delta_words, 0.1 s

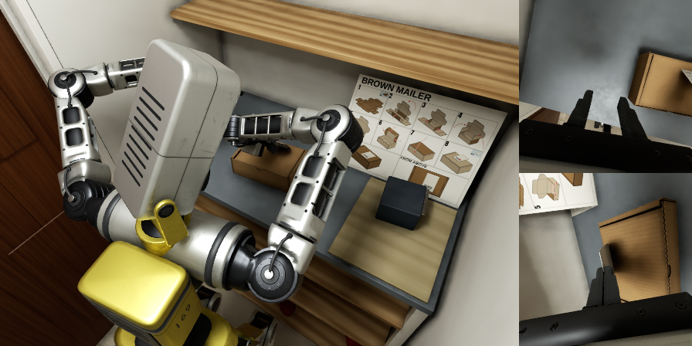R 4 677 768, 46 70 55, -33 71 -62, 0. L -206 643 859, 10 98 18, 87 0 -49, 40. Base. Camera 838, -4 73 68, 100 5 0

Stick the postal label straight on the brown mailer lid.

R left 3 down 21 near 5 L right 0
